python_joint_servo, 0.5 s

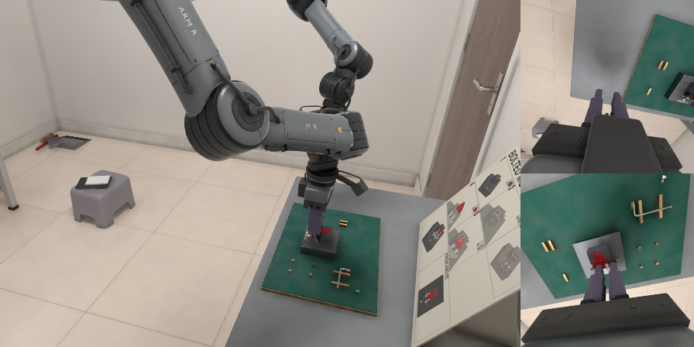R joints 31 13 -68 73 -68 -53 -46, 357 -37 71, 0 0 -100, -12 -99 0, 12. L joints 46 41 -85 96 -66 -34 136, 361 202 122, 0 0 -100, 0 -100 0, 20. Torso joints 654. Base. Camera 380 -804 629, -18 85 -49, 97 22 3
right.servo_j([0.544, 0.235, -1.179, 1.282, -1.190, -0.930, -0.809])
right.gripper.move(0.012)
left.servo_j([0.804, 0.718, -1.482, 1.679, -1.154, -0.598, 2.375])
left.gripper.move(0.020)
torso.move(0.654)
base.move(0.000, 0.000, 0.000)

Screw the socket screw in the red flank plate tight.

right.servo_j([0.768, 0.273, -1.534, 1.310, -1.115, -0.681, -1.763])
